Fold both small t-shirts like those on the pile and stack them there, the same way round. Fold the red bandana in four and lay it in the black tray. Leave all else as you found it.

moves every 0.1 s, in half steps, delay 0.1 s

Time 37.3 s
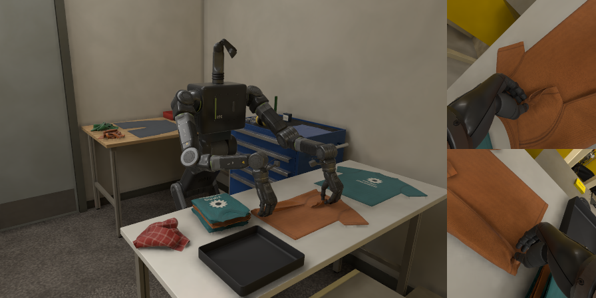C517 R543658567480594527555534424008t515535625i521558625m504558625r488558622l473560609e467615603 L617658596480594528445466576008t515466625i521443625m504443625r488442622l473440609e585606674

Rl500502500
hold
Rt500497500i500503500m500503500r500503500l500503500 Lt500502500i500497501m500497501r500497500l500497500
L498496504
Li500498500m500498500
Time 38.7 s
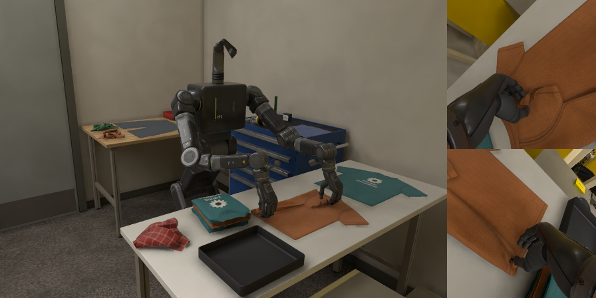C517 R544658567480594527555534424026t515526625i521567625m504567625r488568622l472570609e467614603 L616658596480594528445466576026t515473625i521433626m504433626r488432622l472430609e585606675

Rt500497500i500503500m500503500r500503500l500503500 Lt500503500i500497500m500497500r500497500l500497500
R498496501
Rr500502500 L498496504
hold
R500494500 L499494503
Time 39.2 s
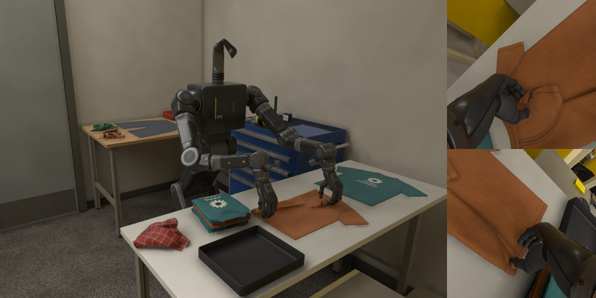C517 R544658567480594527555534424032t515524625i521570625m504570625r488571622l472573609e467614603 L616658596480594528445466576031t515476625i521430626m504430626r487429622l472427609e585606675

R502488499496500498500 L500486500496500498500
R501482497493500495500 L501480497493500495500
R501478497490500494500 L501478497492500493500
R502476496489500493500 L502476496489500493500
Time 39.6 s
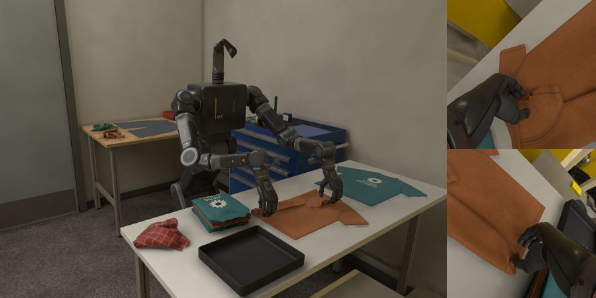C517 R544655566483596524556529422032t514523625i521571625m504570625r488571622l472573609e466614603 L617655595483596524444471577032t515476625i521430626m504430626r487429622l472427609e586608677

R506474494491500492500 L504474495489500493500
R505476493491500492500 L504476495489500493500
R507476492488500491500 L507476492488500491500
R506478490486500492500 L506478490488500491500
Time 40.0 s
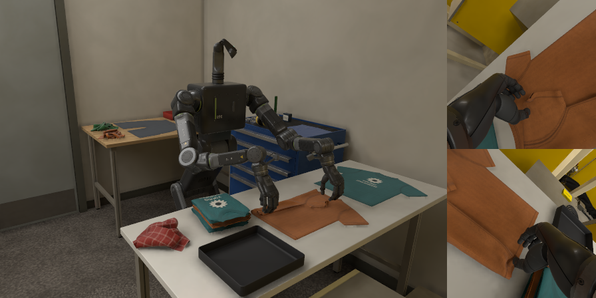C517 R546650564488598516557520421032t514523625i521571625m504570625r488571622l472573609e465615602 L618651594488598516443480579032t515476625i521430626m504430626r487429622l472427609e586610679

R507478489488500491500 L507478489488500491500
R509480488488500491500 L507480489488500491500
R511482487488500491500 L511482487488500491500
R511484487489500493500 L511484487489500493500
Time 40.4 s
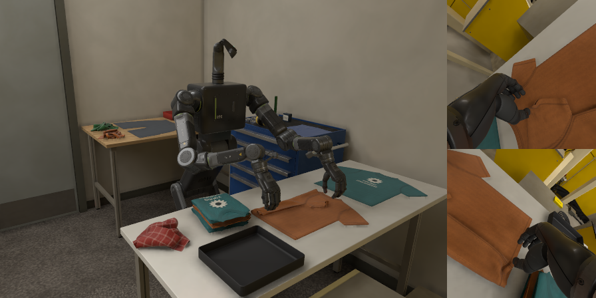C517 R548647561494600508558510419032t514523625i521571625m504570625r488571622l472573609e463615602 L620647591495600508442490581032t515476625i521430626m504430626r487429622l472427609e586611681

R509486488489500493500 L510484485489500493500
R509488488492500493500 L509486488490500494500
R507492489492500493500 L507490489492500493500
R507492492 L507492492
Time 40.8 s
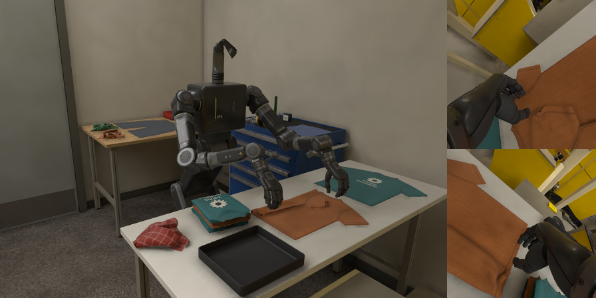C517 R550645558499600502559502419032t514523625i521571625m504571625r488571622l472573609e463615602 L622645588499600501441498581032t515476625i521430626m504430626r487429622l472427609e586611681

R502496496496500498500 L502496496496500498500
R500496500 L500496500
hold
hold
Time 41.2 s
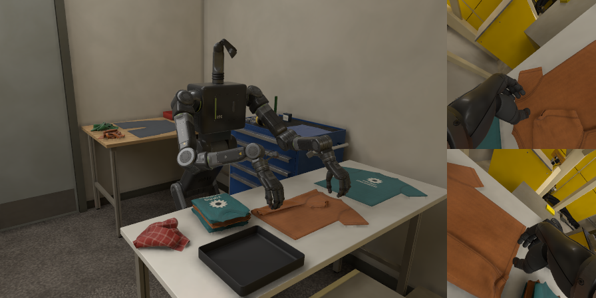C517 R551644558500600500559500419032t514523625i521571625m504571625r488571622l472573609e463615602 L623645587500600500441500581032t515476625i521430626m504430626r487429622l472427609e586611681

B501500500
B507500500
B520500501
B533499502
B544499503
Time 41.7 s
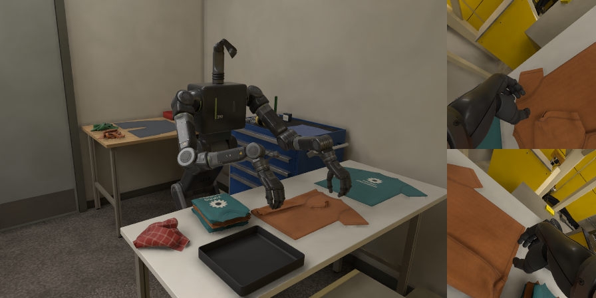C517 R553643555501600499559499419032t514523625i521571625m504570625r488571622l472573609e468615596 L625643584500600499441501581032t515476625i521430626m504430626r487429622l472427609e591611675

B549499503
B550499502
B545499502
B536500502
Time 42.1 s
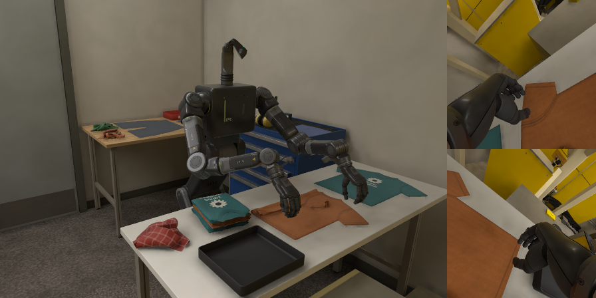C517 R567645536500600500559500420032t514523625i521571625m504571625r488571622l472573609e480615579 L639645566500600500441500580032t515476625i521430626m504430626r487429622l472427609e602611659

B522500502
B509500501
hold
hold
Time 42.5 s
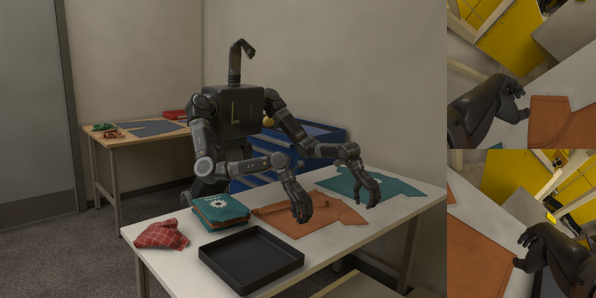C517 R572645530500600500560500420032t514523625i521571625m504571625r488571622l472573609e483615574 L644645561500600500440500580032t515476625i521430626m504430626r487429622l472427609e606611655

hold
hold
hold
hold
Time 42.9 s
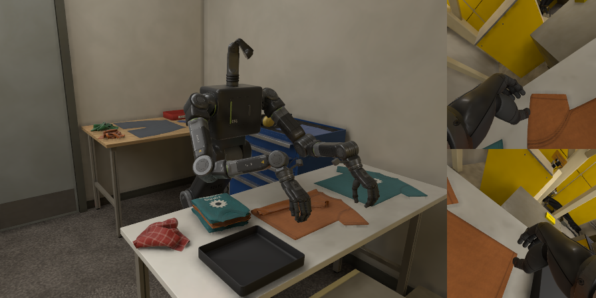C517 R571644531500600500560500420032t514523625i521571625m504571625r488571622l472573609e483615574 L643645561500600500440500580032t515476625i521430626m504430626r487429622l472427609e605611655

hold
hold
hold
hold
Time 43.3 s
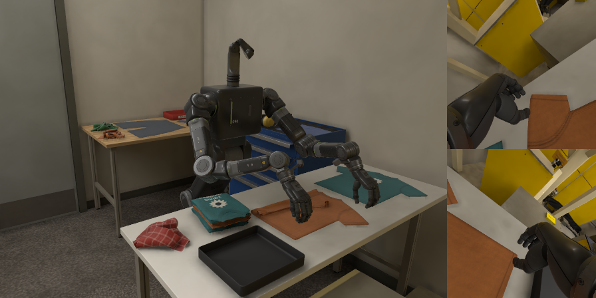C517 R571644531500600500560500420032t514523625i521571625m504571625r488571622l472573609e483615574 L643644561500600500440500580032t515476625i521430626m504430626r487429622l472427609e605611655

R498506501 L498506497
R497514499 L498514492
R496524500 L498522489
R495526499500502500500 L497524488500502500500
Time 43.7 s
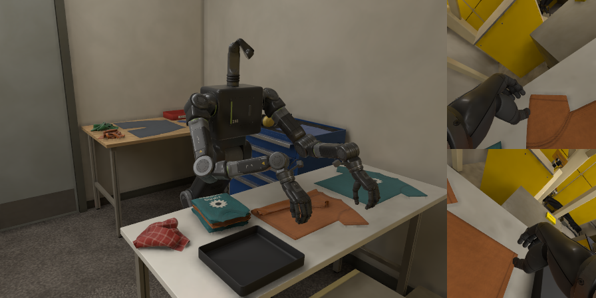C517 R571646531500600500560500420032t514523625i521571625m504571625r488571622l472573609e483615575 L643646560500600500440500580032t515476625i521430626m504430626r487429622l472427609e605611654

R495530499 L496528489
R496532500 L498530492
R497534502 L500532496
R498532501 L499532498
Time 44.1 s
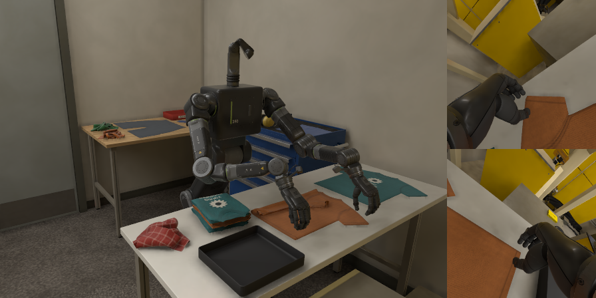C517 R570653530500600500559500419032t514523625i521571625m504571625r488571622l472573609e482617577 L643653558500600500441500581032t515476625i521430626m504430626r487429622l472427609e603610652

R498530501 L498532501
R498528501 L498530501
R499526503 L498526501
R498520501 L498520501
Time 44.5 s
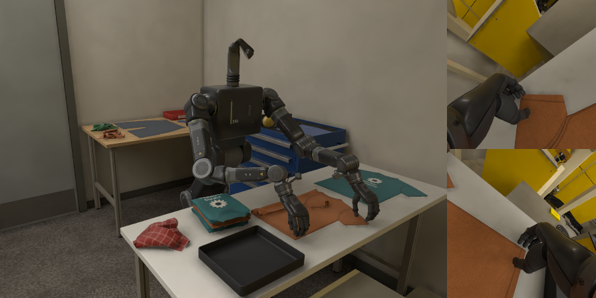C517 R570660530500600500559500419032t514523625i521571625m504571625r488571622l472573609e482619578 L643659557500600500441500581032t515476625i521430626m504430626r487429622l472427609e602611651

R498510501 L499512503
hold
Rt501500500
hold
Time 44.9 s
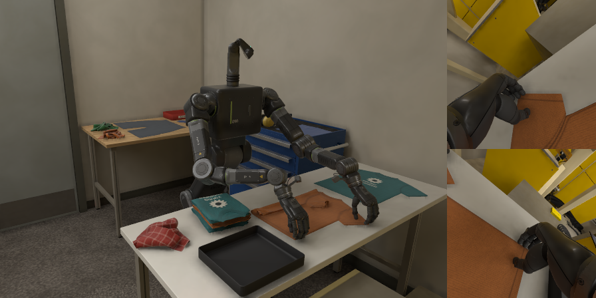C517 R570661530500600500559500419032t514524624i521571625m504570625r488571622l472573609e482619579 L643661557500600499441501581031t515476625i521430626m504430625r487429622l472427609e602611651

Lt501501500
Rt501503500i500499500r500496500l500496500 L499504505t501498500i500502500m500502500r500502500l500502500
R498502504t501508498i499496499m500498499r500494500l500494500 L497504506
R496502505t501514497i499494499m500497499 Lm500501500r500505500l500505500
R494502506t501514497i500493499m500496500 L496504509t501493498i500504499m500502499r500507500l500506500
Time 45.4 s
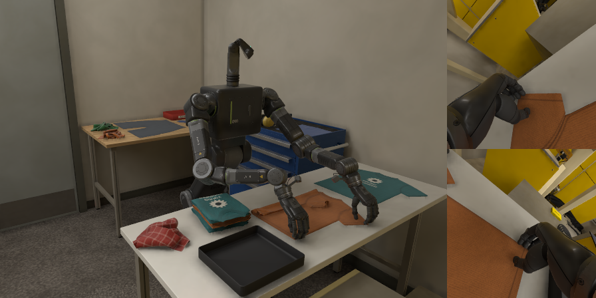C517 R570661531500600500559500419023t515530623i521567625m504569624r488566622l472568609e482619579 L643661557500600499441501581029t515475624i521431626m504432625r487432622l472430609e602611651

Rm500497500r500499500 L496504509t501488497i500507498m500503499l500505500
R496500505t501506499i500496499m500497500r500498500l501498500 L496504509t501486496i500508498m500504499
R494500506t500504499i500496499m500497500r500497500l501497500 L495502507i500505499
R494500506t500504499m500497500r500497500l500497500 L496500509t500495499i500503500m500502500r500501500l500502500
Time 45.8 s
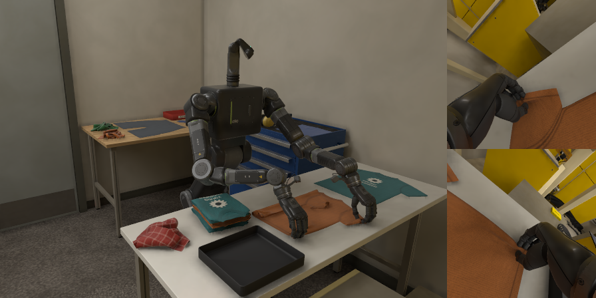C517 R570662531500600500559500419009t516540621i521562624m504565624r488563622l473565609e481620579 L642661558500600500441500581009t516461621i521439623m504435624r488437622l472434609e601612653

R494500506i500497500r500497500l500497500 Lt500497500i500502500m500502500r500502500
R495500507t500503500i500497500m500498500 L497500506i500502500l500502500
R495500507m500498500r500498500l500498500 L495500507t500497500i500502500m500502500r500502500l500503500
R495500507t500503499i500496499m500497499r500498500l500498500 L495500507i500502500m500502500r500502500
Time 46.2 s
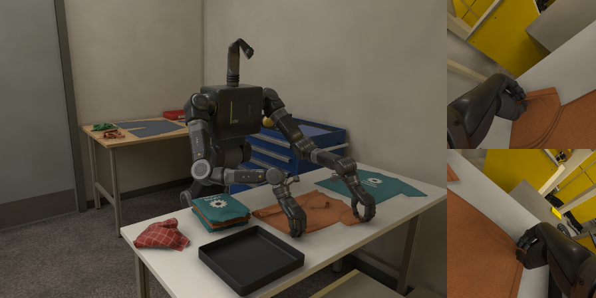C517 R569661532500600500559500419005t516542621i521560624m504563624r488560622l472562609e480620579 L641661559500600500441500581004t516459621i521441624m504438624r488439622l472437609e601613654

Rt500504499i500496499r500498500l500498500 L497500506t500497500i500503500m500502500r500503500l500503500
R497500506r500498500 L497500506t500497499m500502500
Rm500498500l500499500 L497500506t500496499i500504499m500502500r500502500l501502500
R498500504i499496499l500499500 Lm500502500r500502500l501502500
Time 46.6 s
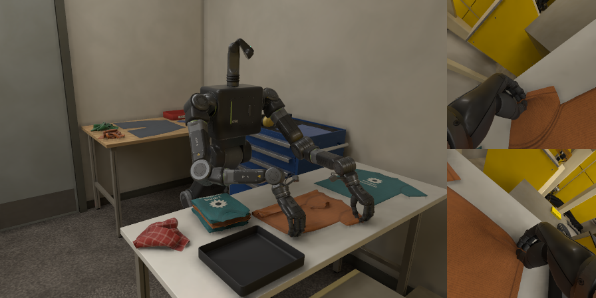C517 R568662533500600500559500419002t516543621i521559624m504561624r488558622l472560609e480621580 L641661560500600500441500581002t516458621i521442624m504440624r488442622l472440609e601614655

Rt500504499r500499500 Lt500496499i500504499m500502500
Ri500495499m500498500l500499500
Rr500499500 Lt500495499i500505499m500502500r500501500l500501500
Rm500497500r500499500l500499500 Lt500495498r500501500
Rt501505498r500499500l500499500 Lt500494498m500502500r500502500l500502500
Ri499495498r500499500l500499500 Li500506499
Rr500499500l500499500
Ri500495499 Lt500493498m500502499r500501500l500501500
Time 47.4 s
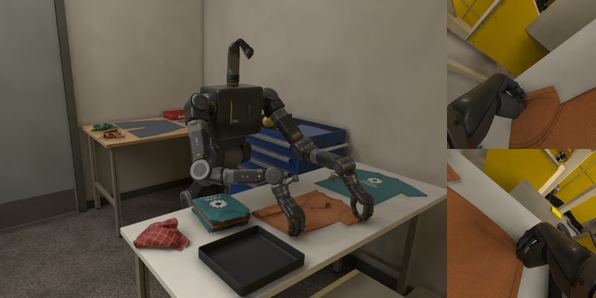C517 R568661533500600500559500419001t516543622i521558624m504559625r488556622l472558609e479621580 L641661560500600500441500581000t516457622i521443625m504443624r488446622l473444609e601614655

Li499506498r500501500l500501500
Lr500502500l500501500
Rt500506498i500495498m501497499r500499500l500499500 Li499507498m500502500l500501500
R499500503 Lt501492497
R498496504 L497494506500500500500l500501500
R498492504499500498500 L495484507499500498500m500502499r500501500
R498490504 L494476510l500501500
